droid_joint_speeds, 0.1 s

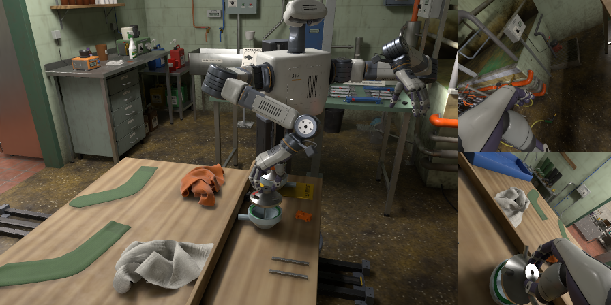R joints 106 42 -120 87 -98 107 -38, 549 -373 131, -8 -4 -100, -24 -97 6, 26, tips 15 26 124, 24 67 125, 6 67 125, -10 43 56, -22 42 51. L joints 89 58 -62 129 72 -98 65, 467 209 286, 0 0 -100, -100 0 0, 96, tips 15 12 123, 21 -106 124, 4 -106 125, -13 -107 122, -28 -104 102. Torso joints 654. Base. Camera 1374 -791 662, -86 31 -41, 35 94 -2

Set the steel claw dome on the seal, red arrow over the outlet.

[-0.05, -0.01, 0.00, -0.03, 0.01, -0.02, 0.04, 0.88, 0.000, 0.000, 0.000, 0.000, 0.000, 0.000, 0.000, 0.000, 0.000, 0.000, 0.000, 0.000, 0.000, 0.000, 0.000, 0.00, 0.00, 0.00, 0.00, 0.00, 0.00, 0.00, 0.00, 0.000, 0.000, 0.000, 0.000, 0.000, 0.000, 0.000, 0.000, 0.000, 0.000, 0.000, 0.000, 0.000, 0.000, 0.000, 0.000, 0.000, 0.000, 0.00]
